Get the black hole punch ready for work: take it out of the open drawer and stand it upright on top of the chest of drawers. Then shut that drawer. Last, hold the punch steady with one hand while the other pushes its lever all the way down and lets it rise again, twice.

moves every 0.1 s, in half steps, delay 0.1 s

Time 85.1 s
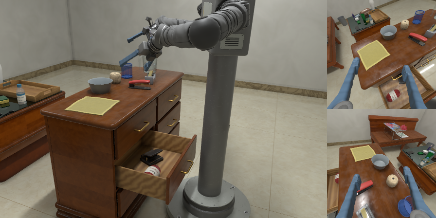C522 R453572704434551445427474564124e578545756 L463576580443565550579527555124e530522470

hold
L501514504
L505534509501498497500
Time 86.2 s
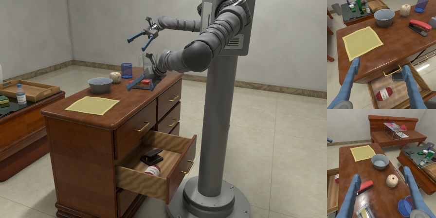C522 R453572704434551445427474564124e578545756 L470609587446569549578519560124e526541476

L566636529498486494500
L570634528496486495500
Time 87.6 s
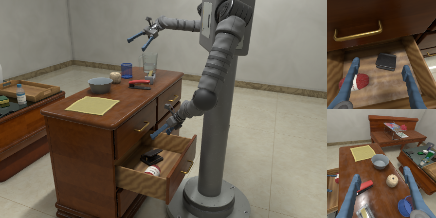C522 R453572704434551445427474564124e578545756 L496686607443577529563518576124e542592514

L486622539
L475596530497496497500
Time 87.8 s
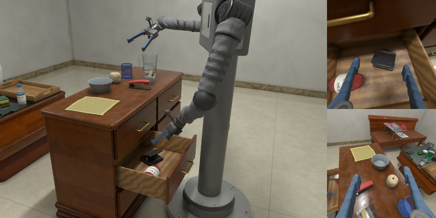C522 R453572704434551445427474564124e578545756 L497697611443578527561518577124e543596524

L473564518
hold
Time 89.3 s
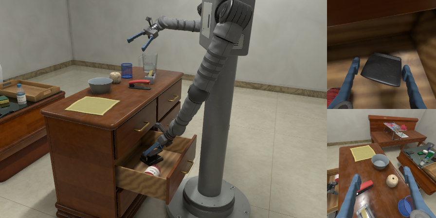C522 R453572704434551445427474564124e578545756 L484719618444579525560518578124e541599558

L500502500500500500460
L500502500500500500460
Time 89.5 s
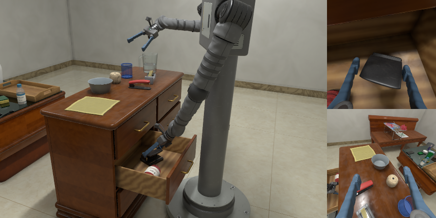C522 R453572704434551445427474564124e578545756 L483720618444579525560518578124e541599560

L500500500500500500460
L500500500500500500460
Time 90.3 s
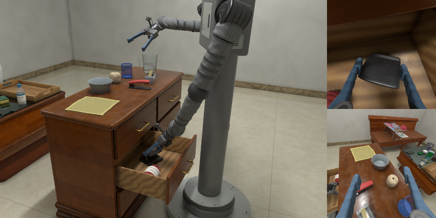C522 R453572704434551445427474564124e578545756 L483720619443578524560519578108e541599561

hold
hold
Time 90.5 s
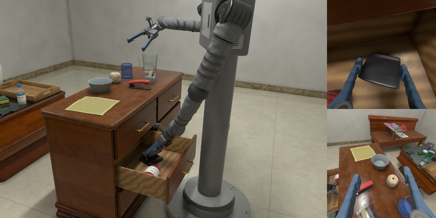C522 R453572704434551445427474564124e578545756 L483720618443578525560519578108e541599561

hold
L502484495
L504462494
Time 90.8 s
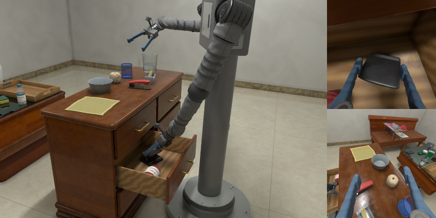C522 R453572704434551445427474564124e578545756 L483720618443578525560519578108e541599561

L512428493500504500500e477494385
L530400494500508500500
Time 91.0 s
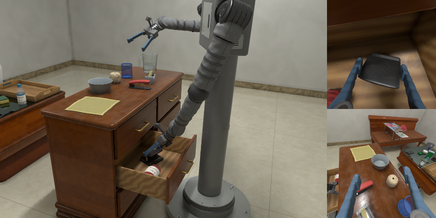C522 R453572704434551445427474564124e578545756 L484718618443579524559518578108e541599557

L554382485500516500500
L575376477502520499500
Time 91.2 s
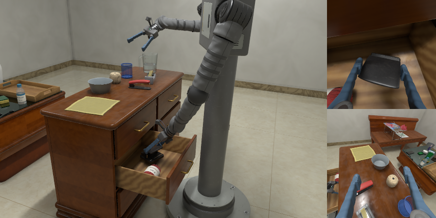C522 R453572704434551445427474564124e578545756 L485712617444579525560519577108e539599547

L589376474500524500500
L594378472500526500500
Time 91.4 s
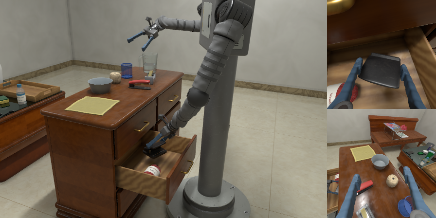C522 R453572704434551445427474564124e578545756 L490702616445579527564518574108e538597535

L591376475500526500500
L584372478502528499500
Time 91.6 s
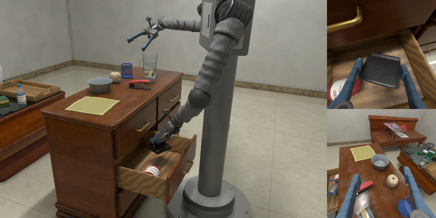C522 R453572704434551445427474564124e578545756 L497693614448579531569518570108e539595524

L570364483502528499500
L556356490502528499500
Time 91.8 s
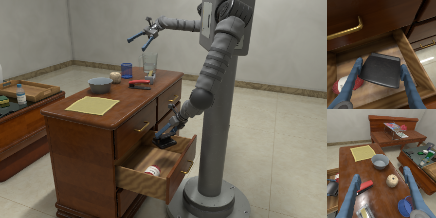C522 R453572704434551445427474564124e578545756 L504683612450580535574518565108e539591516

L539350496502528499500
L523348504502526499500
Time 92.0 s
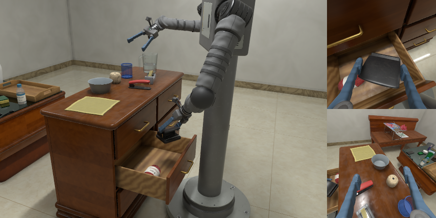C522 R453572704434551445427474564124e578545756 L509673610453580538579518559108e538587509

L507346508503526501500
L495346515503526501500
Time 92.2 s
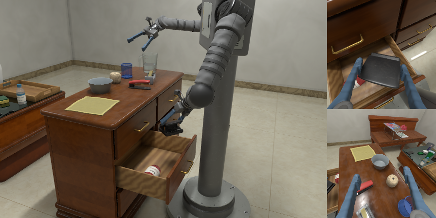C522 R453572704434551445427474564124e578545756 L512661610457580542583517553108e536583504

L482346519503524501500
L470348524502524499500
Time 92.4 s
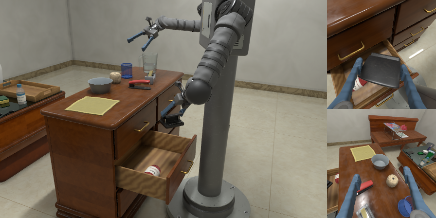C522 R453572704434551445427474564124e578545756 L512649611460580545586517548108e532579500

L459352528502520499500
L448356534502518499500
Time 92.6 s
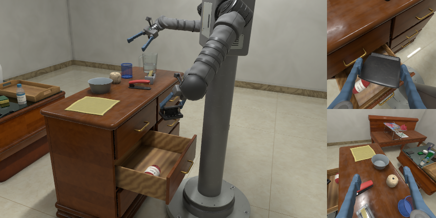C522 R453572704434551445427474564124e578545756 L510637613463580548589516542108e526574499

L434366541503512501500
L420376548
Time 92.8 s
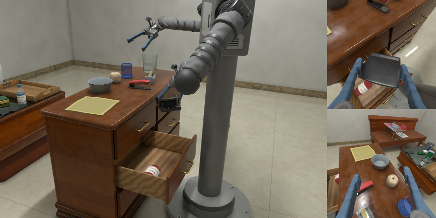C522 R453572704434551445427474564124e578545756 L507626615466580550591516537108e519568499

L400398553501498502500
L386420561501490502500
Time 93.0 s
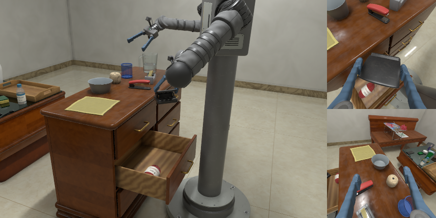C522 R453572704434551445427474564124e578545756 L501617618467579551592516535108e512562502

L373452565501480502500
L367480567501474504500
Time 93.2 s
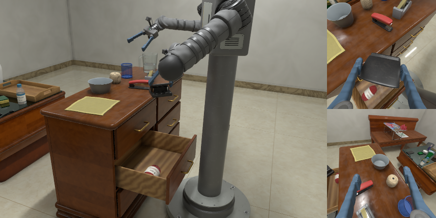C522 R453572704434551445427474564124e578545756 L493610622466580550592516536108e504557507

L364504566501468504500
L364518566499464504500
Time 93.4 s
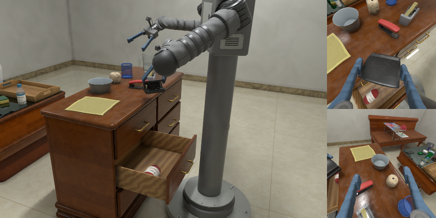C522 R453572704434551445427474564124e578545756 L483607628463579548589516542108e499555513

L364526564499462504500
L373532561499464504500
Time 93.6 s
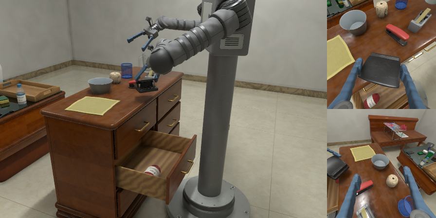C522 R453572704434551445427474564124e578545756 L472608633458579545585517550108e496555520

L404542546499472504500
L440548528
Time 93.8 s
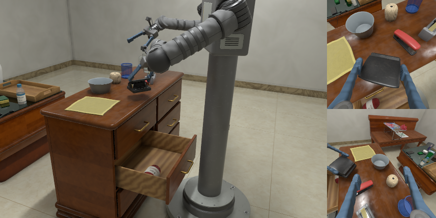C522 R453572704434551445427474564124e578545756 L461611638453579540579518558108e494556529

L471538513
L489524504501496502500
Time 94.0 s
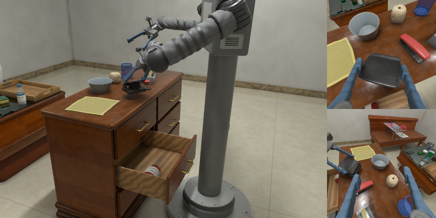C522 R453572704434551445427474564124e578545756 L455614641450579536576519563108e494558534

hold
hold
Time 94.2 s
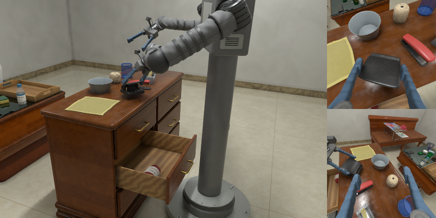C522 R453572704434551445427474564124e578545756 L454617642449578536575519564108e494559535

hold
hold
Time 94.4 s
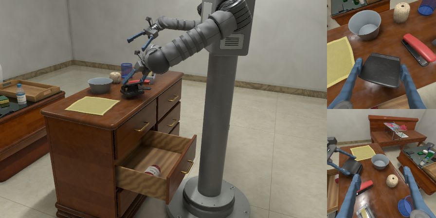C522 R453572704434551445427474564124e578545756 L454617642449578536574519564108e494560535

L500510500
L500520500
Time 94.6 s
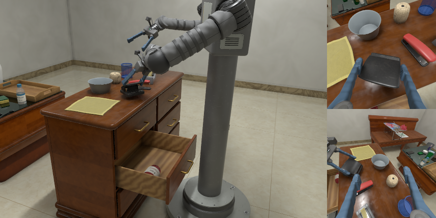C522 R453572704434551445427474564124e578545756 L454618642449578536574519564108e494560535

L500530500
L500532500500500500516
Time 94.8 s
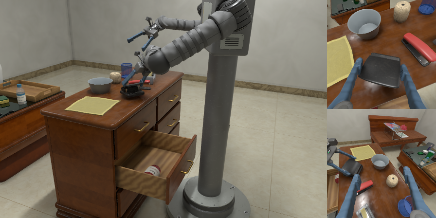C522 R453572704434551445427474564124e578545756 L454619642449578536574519564108e495560536

L499524498
hold
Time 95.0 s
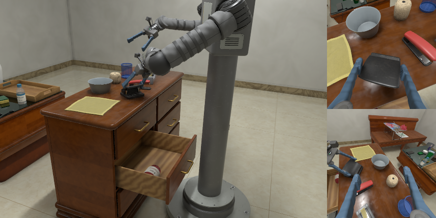C522 R453572704434551445427474564124e578545756 L454622642449578536574519564108e495561536

hold
hold
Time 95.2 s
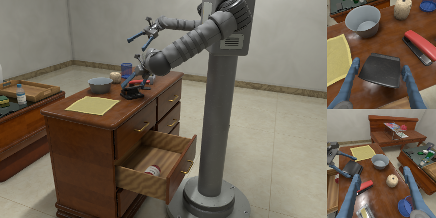C522 R453572704434551445427474564124e578545756 L454623642449578536574519564124e496562536

hold
hold
hold
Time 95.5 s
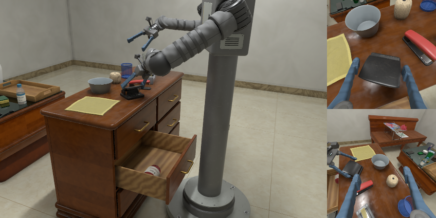C522 R453572704434551445427474564124e578545756 L454623642449578536574519564124e496562536

L512484491
L525468482e504498477
L550460463503498501500
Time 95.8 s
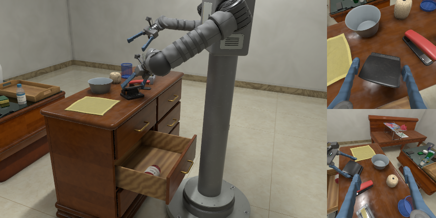C522 R453572704434551445427474564124e578545756 L454622641449578536574519564124e496562535

L574470446504494501500
L593500428507490502500
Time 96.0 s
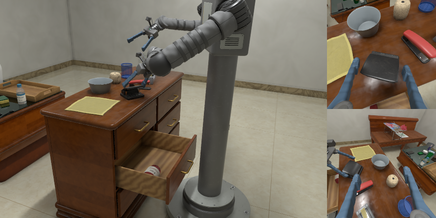C522 R453572704434551445427474564124e578545756 L457619640449578536574519564124e496562533

L602530418508488504495
L605552415510486505500
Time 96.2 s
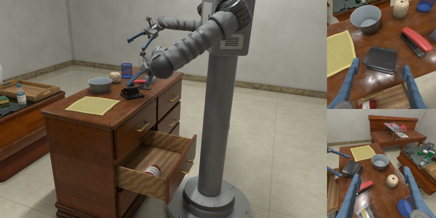C522 R453572704434551445427474564124e578545756 L463618634448577536573518566124e499564527

L605564415510484505473
L606570417512484504500
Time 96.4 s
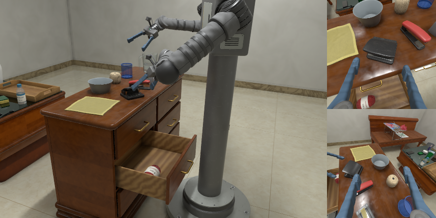C522 R453572704434551445427474564124e578545756 L472622628446576536570517569124e505568521

L606574417512484504460
L604578417511484502467
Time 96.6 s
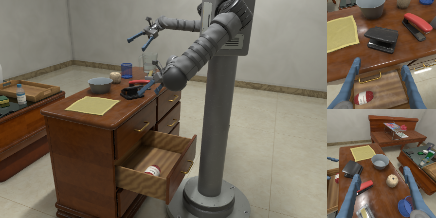C522 R453572704434551445427474564124e578545756 L480627621443574536567516573108e513573514

L603582420511486502470
L600588425510486503500
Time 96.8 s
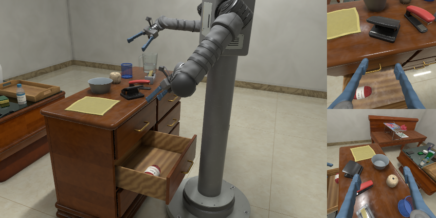C522 R453572704434551445427474564124e578545756 L488633615441572536564514576075e521577508

L599592428509486501473
L597598433509486501500
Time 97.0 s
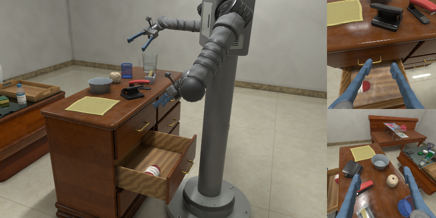C522 R453572704434551445427474564124e578545756 L497641607439571536560512579049e533580501

L596600435511486500473
L598602437511484500500
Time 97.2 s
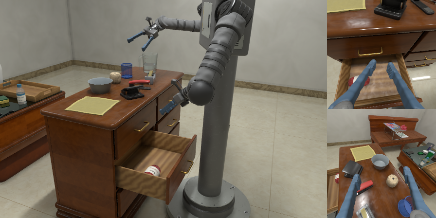C522 R453572704434551445427474564124e578545756 L503647603438570535557510581032e537581500

L599602438508484499483
L600602440508484499500
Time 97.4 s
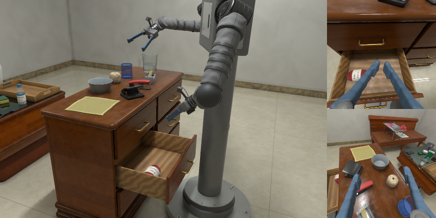C522 R453572704434551445427474564124e578545756 L510655598436569534554508584012e544582497

L600602440508484499500e575520501
L600602442508484499500e573522508
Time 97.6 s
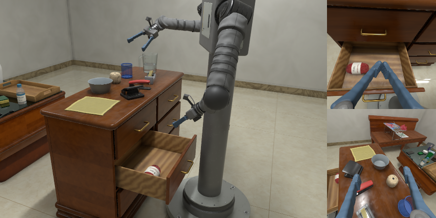C522 R453572704434551445427474564124e578545756 L518663593435568533550506586000e551584496

L600602442508482499500e569524515
L597604446508482499500
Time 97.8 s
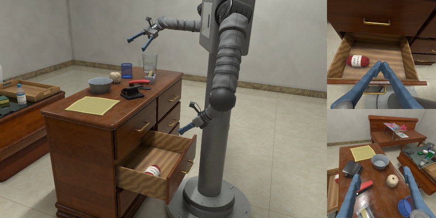C522 R453572704434551445427474564124e578545756 L526671589433567532546504589000e557586497

L592608448508484499500
L572608459506488500500
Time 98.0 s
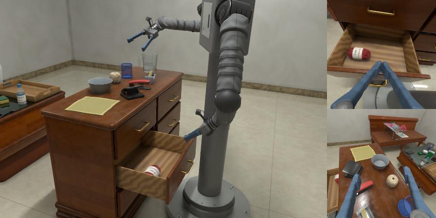C522 R453572704434551445427474564124e578545756 L533679584432567530542502591000e562588498

L547604472504490499500
L512590491502494499500
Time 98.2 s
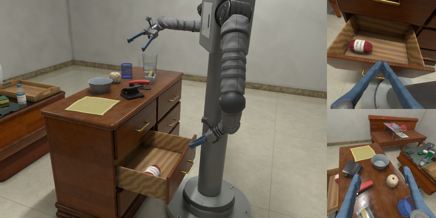C522 R453572704434551445427474564124e578545756 L540688581430566529538500592000e567590501

L482572504
L457548516
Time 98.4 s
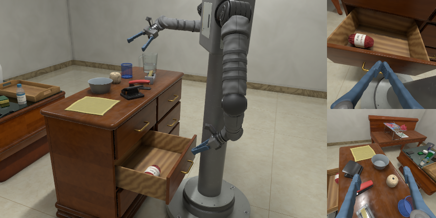C522 R453572704434551445427474564124e578545756 L543695579430565528536499593000e570593506

L439528524e462514531
L418512532500498500500e453510528
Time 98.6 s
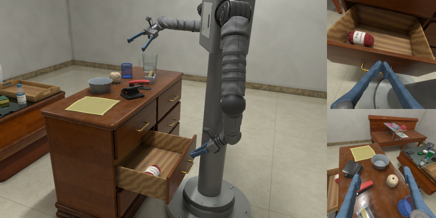C522 R453572704434551445427474564124e578545756 L540700580429565528536499593000e569595509

L400504541503498501500e445508531
L383502547503496503500e441508536
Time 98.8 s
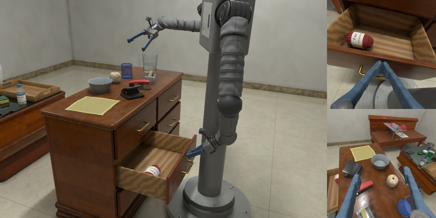C522 R453572704434551445427474564124e578545756 L535701582429565528536499593000e566596512

L366500553504496505500
L360498555504496505500
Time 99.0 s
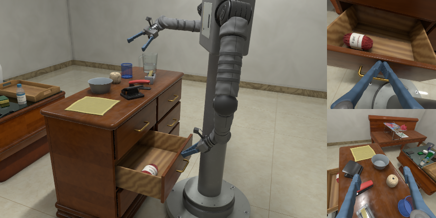C522 R453572704434551445427474564124e578545756 L527702586429564528535498594000e561597514

L359496556504496505500
L357496556504496505500
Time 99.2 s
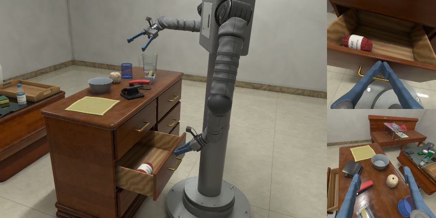C522 R453572704434551445427474564124e578545756 L516702590428563528534498594000e557597518

L357496556505496507500
L357496556e432502570
